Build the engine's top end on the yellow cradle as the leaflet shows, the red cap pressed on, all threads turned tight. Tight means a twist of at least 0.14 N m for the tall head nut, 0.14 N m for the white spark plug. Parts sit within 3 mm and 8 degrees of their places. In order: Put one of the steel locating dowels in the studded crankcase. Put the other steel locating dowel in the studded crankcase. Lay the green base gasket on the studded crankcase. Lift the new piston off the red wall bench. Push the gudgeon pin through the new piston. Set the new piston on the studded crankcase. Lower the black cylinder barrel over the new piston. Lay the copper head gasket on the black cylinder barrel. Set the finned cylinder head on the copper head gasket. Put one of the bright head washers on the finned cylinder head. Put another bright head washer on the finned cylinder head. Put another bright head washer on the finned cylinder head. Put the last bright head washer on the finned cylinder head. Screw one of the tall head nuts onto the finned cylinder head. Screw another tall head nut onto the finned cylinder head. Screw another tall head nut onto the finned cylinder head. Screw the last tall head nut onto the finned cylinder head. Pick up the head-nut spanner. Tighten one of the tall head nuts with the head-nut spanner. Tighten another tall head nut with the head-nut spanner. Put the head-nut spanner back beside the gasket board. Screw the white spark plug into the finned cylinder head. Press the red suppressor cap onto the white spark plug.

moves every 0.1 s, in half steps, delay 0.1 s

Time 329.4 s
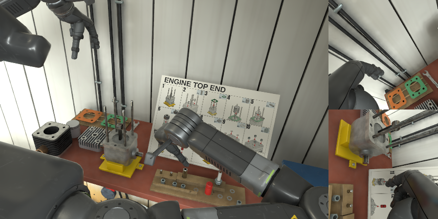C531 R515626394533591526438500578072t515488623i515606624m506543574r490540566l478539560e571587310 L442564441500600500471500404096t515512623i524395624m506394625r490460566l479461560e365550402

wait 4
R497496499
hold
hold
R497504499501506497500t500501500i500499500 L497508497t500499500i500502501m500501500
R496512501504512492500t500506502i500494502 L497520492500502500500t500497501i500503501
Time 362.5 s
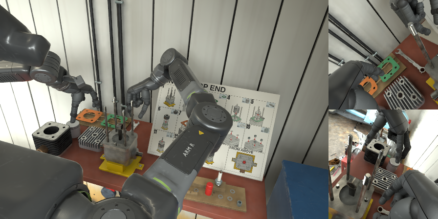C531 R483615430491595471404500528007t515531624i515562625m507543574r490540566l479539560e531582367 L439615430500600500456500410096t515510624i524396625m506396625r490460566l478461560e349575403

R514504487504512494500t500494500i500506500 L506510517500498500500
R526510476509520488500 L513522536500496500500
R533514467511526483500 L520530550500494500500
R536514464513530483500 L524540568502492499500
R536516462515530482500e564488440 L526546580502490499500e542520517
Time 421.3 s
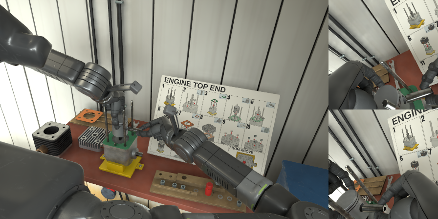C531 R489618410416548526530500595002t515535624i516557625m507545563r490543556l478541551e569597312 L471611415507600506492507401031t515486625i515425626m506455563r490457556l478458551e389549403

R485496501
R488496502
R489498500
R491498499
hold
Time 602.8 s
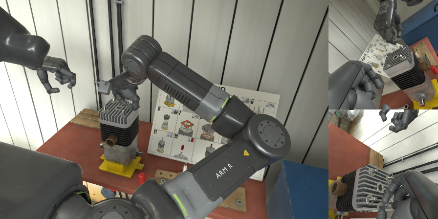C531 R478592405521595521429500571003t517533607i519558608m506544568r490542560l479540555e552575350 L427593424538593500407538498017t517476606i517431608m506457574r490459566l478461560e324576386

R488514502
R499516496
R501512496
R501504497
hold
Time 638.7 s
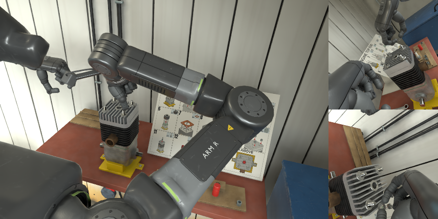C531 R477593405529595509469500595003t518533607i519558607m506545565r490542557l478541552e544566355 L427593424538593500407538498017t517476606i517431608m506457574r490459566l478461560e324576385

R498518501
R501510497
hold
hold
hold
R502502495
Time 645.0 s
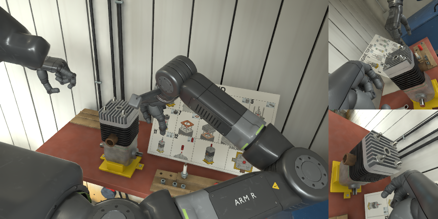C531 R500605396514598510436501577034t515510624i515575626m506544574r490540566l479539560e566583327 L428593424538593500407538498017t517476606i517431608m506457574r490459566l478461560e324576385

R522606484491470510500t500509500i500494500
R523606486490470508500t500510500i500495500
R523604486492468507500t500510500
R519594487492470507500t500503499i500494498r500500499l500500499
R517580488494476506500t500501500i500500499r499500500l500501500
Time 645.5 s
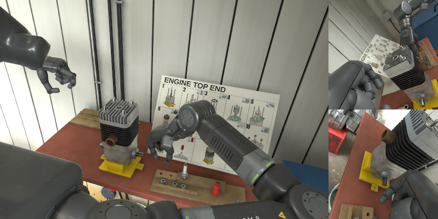C531 R506636392503600503416501553012t515527625i515563626m506544574r490540566l479539560e569597315 L428593424538593500407538498017t517476606i517431608m506457574r490459566l478461560e324576385

R512554492498484505500t500501500i500500499l500500501
R508534493499490503500t500506499i500497499m500500499r500500499l500500499
R503514497498494501500t501508498i501494499m500500497r500500497l500500497
Rt500506498l501500497
Rt499499500i499504501m500500501r500500502l500500501
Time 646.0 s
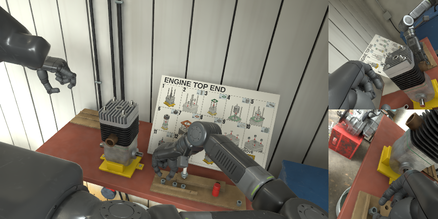C531 R509647390500600501410500544005t516531623i516559624m506544573r490540564l478539558e568601314 L428593424538593500407538498017t517476606i517431608m506457574r490459566l478461560e324576385

Rt499497502i499506502r500500502
Rr500500502l500500502
Rm500500501r500500501
hold
R497496499
hold
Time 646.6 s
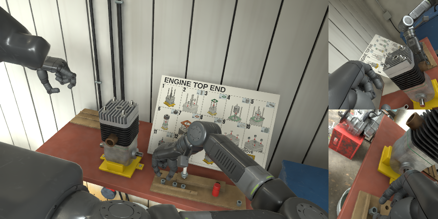C531 R509647390500600500410500543008t515530625i515563626m507544574r490540566l478539559e568601315 L428593424538593500407538498017t517476606i517431608m506457574r490459566l478461560e324576385

hold
hold
R499506498500502500500e502496499
R499516498e501498497
R499520498500502500500
R499520498
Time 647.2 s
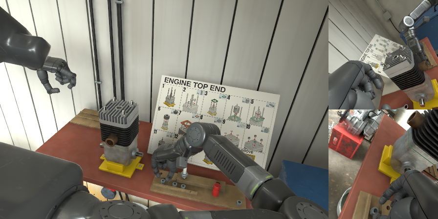C531 R508649390500600500410500544008t515530625i515563626m507544574r490540566l478539559e568600315 L428592424538593500407538498017t517476606i517431608m506457574r490459566l478461560e324576385

R499518498
R500510500
R500504500
hold
hold
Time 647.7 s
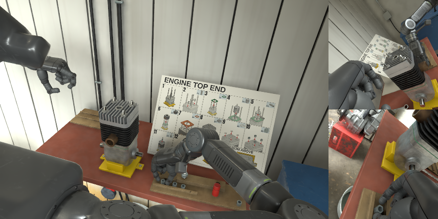C531 R508652391500600500411500545008t515530625i515563626m507544574r490540566l478539559e568602315 L428593424538593500407538498017t517476606i517431608m506457574r490459566l478461560e324576385

Rt500505500i500496500
Rt500507500i500494500
Ri500494500
Rt500504500i501495500
Rt501505498i501494498r500500499
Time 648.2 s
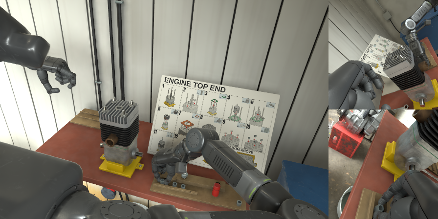C531 R508652391500600500411500545002t515534625i515560627m507544574r490540566l478539559e568602315 L427593424538593500407538498017t517476606i517431608m506457574r490459566l478461560e324576385

Rt501510496i502490496m500500497r500500497l501500497
hold
R499496498t501511497i501490497m500500497r500500497
R499490498i501490497m500500497r500500497l501500498
R499482498m500500497l501500498
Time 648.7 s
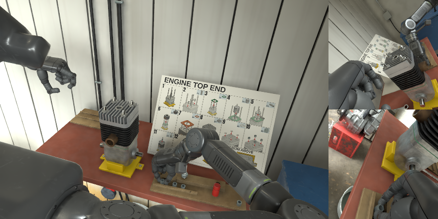C531 R508652390500600500411500545001t515535624i516559626m507544571r490540563l479539557e568602315 L428593424538593500407538498017t517476606i517431608m506457574r490459566l478461560e324576385

R499478498m500500497r500500497l500500498
R499476498m500500497r500500497l500500498
R499476498
Rm500500497r500501498l500501498
hold
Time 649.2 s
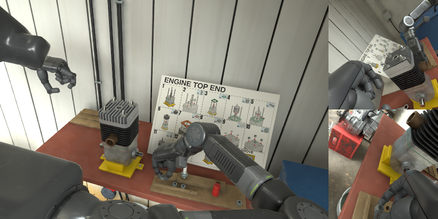C531 R508647390500600500411500545001t515535625i516559626m507544566r490540558l479540553e568600315 L428593424538593500407538498017t517476606i517431608m506457574r490459566l478461560e324576385

R500498500m500500497r500501498l500501498
hold
R499496498
R497486499m500501499r499502499l500501499
R494474502
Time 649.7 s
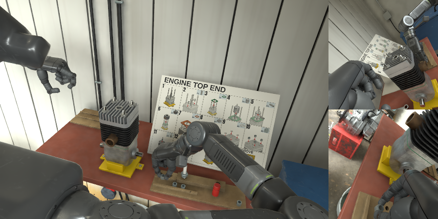C531 R508647390500600500411500545001t515535625i516559626m507544563r490541557l478541551e568600315 L428593424538593500407538498017t517476606i517431608m506457574r490459566l478461560e324576385

R490452508
R484430510
R481410513
R480400515500498500500e494466538
R478394516e492460543
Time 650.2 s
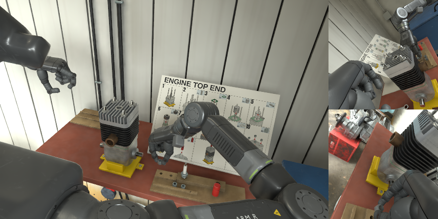C531 R505630393500600500410500544001t515535625i516559626m507545563r490542556l478542551e568596319 L428593424538593500407538498017t517476606i517431608m506457574r490459566l478461560e324576385

R476394517e490460544
R474396517501498502500
R471400521
R463412528
R451426536500498500500
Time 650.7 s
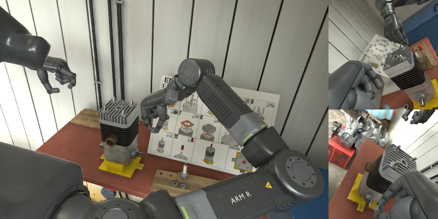C531 R498603399499600501410499543001t515535625i516559626m507545563r490542556l478542551e564586332 L428593424538593500407538498017t517476606i517431608m506457574r490459566l478461560e324576385

R440442546500496500500
R430452554501494502500e446466576
R424462560e439468574
R420468562503496501500e432470572
R419472560503496501500
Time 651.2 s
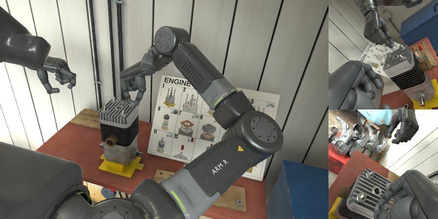C531 R481590413498600500408498540001t515535625i516559626m507545563r490542556l478542551e551577351 L427593424538593500407538498017t517476606i517431608m506457574r490459566l478461560e324576386

R427478557503496501500
R447494542503496501500
R468510524
R488518508
R498518501
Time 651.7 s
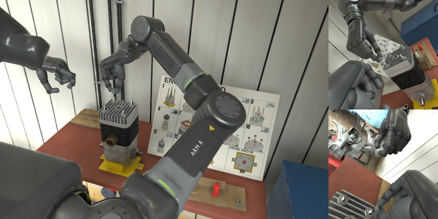C531 R466589425498600501407498537001t515535625i516559626m507545563r490542556l478542551e536574364 L427593424538593500407538498017t517476606i517431608m506457574r490459566l478461560e324576385

hold
R503504497
hold
R501498497
R501498497
R503502497499500503500
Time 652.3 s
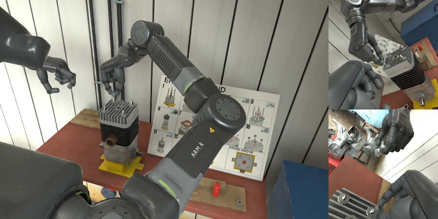C531 R466591425498600501407497537001t515535625i516559626m507545563r490542556l478542551e536575364 L427593424538593500407538498017t517476606i517431608m506457574r490459566l478461560e324576385

R505508496495500504500
R503510497
R501508497
R501506496
hold
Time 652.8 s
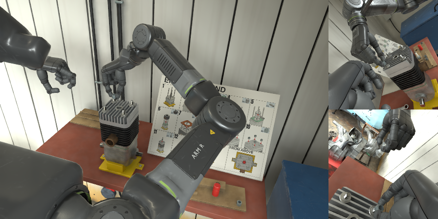C531 R466593424496600499407497537001t515535625i516559626m507545563r490542556l478542551e536577364 L427593424538593500407538498017t517476606i517431608m506457574r490459566l478461560e324576385

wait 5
R503498497
hold
hold
hold
R501500497
R501502497
R501504497
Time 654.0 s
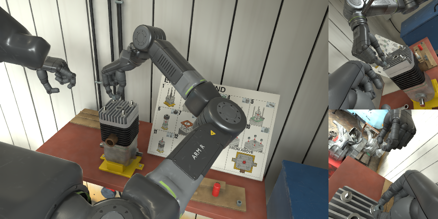C531 R466594424496600499407497537001t515536625i516559626m507545563r490542556l478542551e537577364 L427593424538593500407538498017t517476606i517431608m506457574r490459566l478461560e324576385

R501504497501502502500
R503502497501516502500
R503502497500530500500e518488485
R501502497499538498500
R501502497500540500500
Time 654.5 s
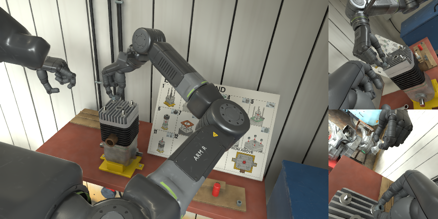C531 R466595424495600500413496550001t514536625i516559626m507545563r490542556l478542551e540576361 L427593424538593500407538498017t517476606i517431608m506457574r490459566l478461560e324576385

R503500497500542500500t503510497r500501500
R503502497500542500500
R501502497500542500500
R503500497500540500500
R501500497500542500500
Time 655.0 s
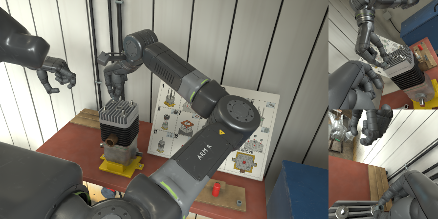C531 R466595424495600501434496575001t515536625i516559626m507545563r490543556l478542551e542573359 L427593424538593500407538498017t517476606i517431608m506457574r490459566l478461560e324576386

R501502497500538500500t501507498i501492497
R501502497502524499500t500502499i500497499
Rt500499500i500501500
Rt500499500i500502500
Rt500499500i500502500
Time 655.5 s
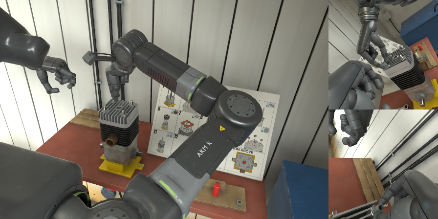C531 R466595424496600503455496589003t515534625i516560626m507545563r490543556l478542551e542570358 L427593424538593500407538498017t517476606i517431608m506457574r490459566l478461560e324576386

Rt500498500i499502500
R501496496500502500500t500497500i499503500
Rm500500501
R501496497500500500500i500501500m500501504r500500503l500499501
Rm500499507r500499504l501498505
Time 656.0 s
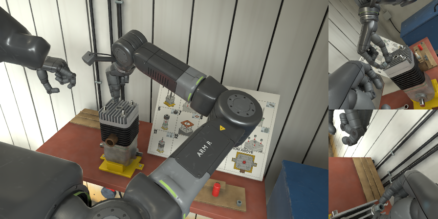C531 R466595424496600503456496590008t515531625i515563626m507545563r490543556l478542551e542570358 L427593424538593500407538498017t517476606i517431608m506457574r490459566l478461560e324576385

Ri500499500m500499504r500496505l500499504
R501500497499500496500m499499506r500498506l501499506
R499502496495500493500m499499504r500500504
R492502484495500493500m500499504r500501503l501499504
R491500475m500500502r500500502l500500502e502488495
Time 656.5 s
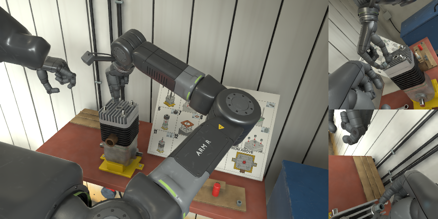C531 R466595424499600501455498589007t515531625i515563626m506544572r490541564l479539557e541569359 L427593424538593500407538498017t517476606i517431608m506457574r490459566l478461560e324576385

R513498489m500500502
R536498511i500497499
R529500528
R502500531i500494498
R470498512t500501500
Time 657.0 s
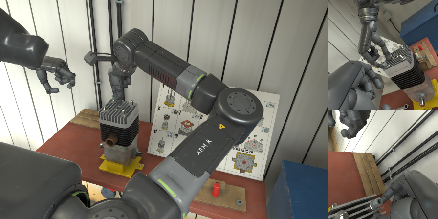C531 R469596425500600500455500590007t515531625i515563626m506543574r490541566l478539559e542568358 L427593424538593500407538498017t517476606i517431608m506457574r490459566l478461560e324576385

R457498487i500500501
R476496466i500501501
R501496460t506504499i500501500
R532496483
R546498510t501500500
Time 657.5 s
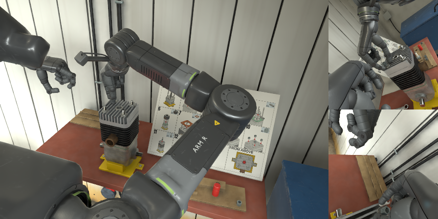C531 R464596422500600500455500589006t514531625i516562626m506543574r490541566l478539559e540567360 L427593424538593500407538498017t517476606i517431608m506457574r490459566l478461560e324576385

R530500532
R506500536i499494499
R470498512i500498500
R456498483e482486510
R474496462
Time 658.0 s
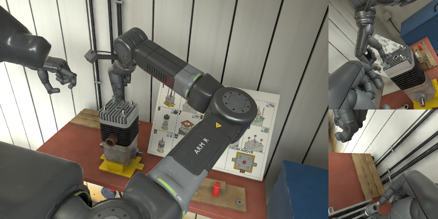C531 R467596427500600500455500590007t514530625i515562625m506543574r490541566l478539559e539569361 L428593424538593500407538498017t517476606i517431608m506457574r490459566l478461560e324576386

R501496460t505505499
R533496484t502503499
R546500511t500501500
R530500532
R505500534
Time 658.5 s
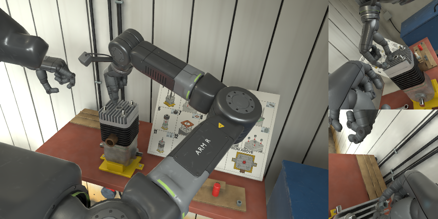C531 R468596424500600500455500589008t515532624i516565626m506543574r490541566l478539559e542568358 L427593424538593501407538498017t517476606i517431608m506457574r490459566l478461560e324576385

R470498510
R459498485
R475496464
R496498459t506504499
R510498473
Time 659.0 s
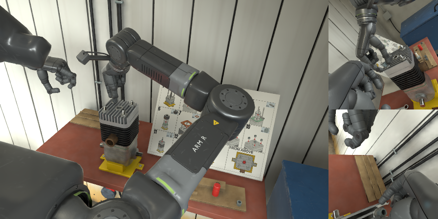C531 R463596423500600500455500589007t514530625i516562626m506543574r490541566l478539559e540568360 L427593424538593500407538498017t517476606i517431608m506457574r490459566l478461560e324576385

R509498489t501500500
hold
Rt499500500
R504498499t499500500
R524498509
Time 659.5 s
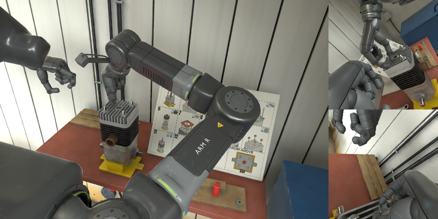C531 R464596421500600500455500589006t515531624i516562626m506543574r490541566l478539559e541568359 L427593424538593500407538498017t517476606i517431608m506457574r490459566l478461560e324576385

R541498520
R531498534
R508500535e485498512
R470498510e476490517
R456496483e479488514
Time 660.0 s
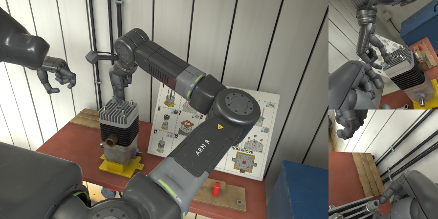C531 R469596427500600500455500589007t515531624i516563626m506543574r490541566l478539559e541569359 L428593424538593500407538498017t517476606i517431608m506457574r490459566l478461560e324576386

R475498464e501494497
R501496461t506504500
R533496484t503503500
R546498510t501501500
R532500531t499500500
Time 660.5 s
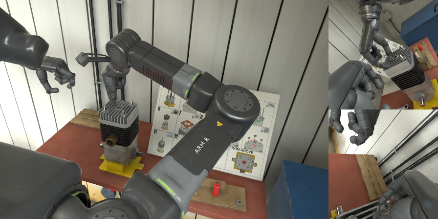C531 R466595422500600500455500589008t516532625i516565626m506543574r490541566l478539559e542568358 L427592423538593501407538498017t517476606i517431608m506457574r490459566l478461560e324576385

R505500534i499495499
R470498510
R456498483
R475498464
R501498461t505504499
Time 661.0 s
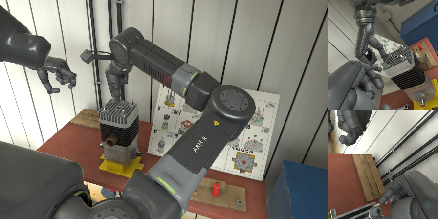C531 R465596426500600500456500590010t510528625i515562626m506543574r490541566l478539559e539568361 L428593424538593500407538498017t517476606i517431608m506457574r490459566l478461560e324576385

R533496484
R546498510
R532500531i500498499
R505500534e485496512
R468496511
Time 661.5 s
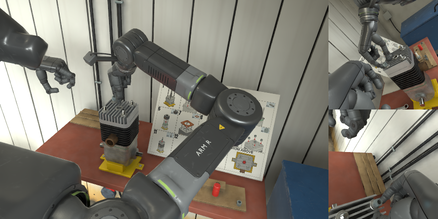C531 R469596426500600500455500589006t515532624i515563625m506543574r490541566l478539559e541569359 L427593424538593500407538498017t517476606i517431608m506457574r490459566l478461560e324576386

R456496483
R475496464
R501498461
R533498484
R546498510
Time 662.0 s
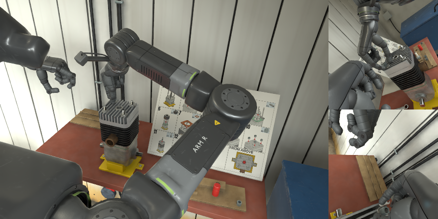C531 R464596421500600500455500589006t515531624i515562625m506543574r490541566l478539559e541568359 L427592424538593501407538498017t517476606i517431608m506457574r490459566l478461560e324576385

R532498531
R506500536
R470500512
R456498483
R475496464t501501500
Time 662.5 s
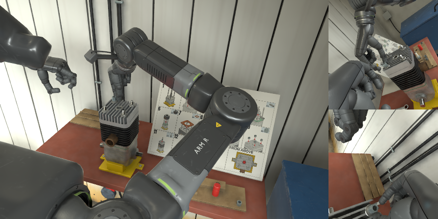C531 R466596427500600500456500590009t512529624i515562625m506543574r490541566l478539559e539568361 L428593424538593500407538498017t517476606i517431608m506457574r490459566l478461560e324576386

R499496460t505504500e519492483
R533498484
R546498510
R532500531
R505500534
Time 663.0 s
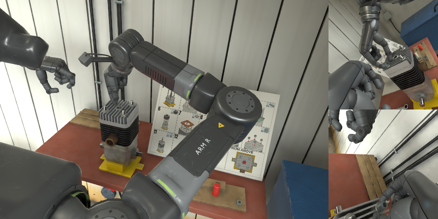C531 R468596424500600500455500589008t515532624i515565626m506543574r490541566l478539559e542568358 L427593424538593501407538498017t517476606i517431608m506457574r490459566l478461560e324576385

R470498510
R456496483
R475496464t501501500
R501496461t505504499
R533498484
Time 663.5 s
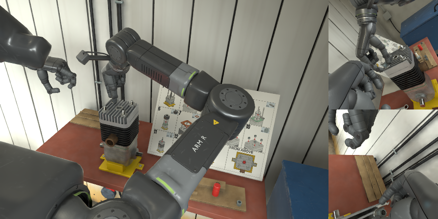C531 R463596424500600500455500589008t514529625i515562625m506543574r490541566l478539559e539567361 L427593424538593500407538498017t517476606i517431608m506457574r490459566l478461560e324576385

R546498510t500501500
R530500532
R508500535t499500500
R491498522
hold
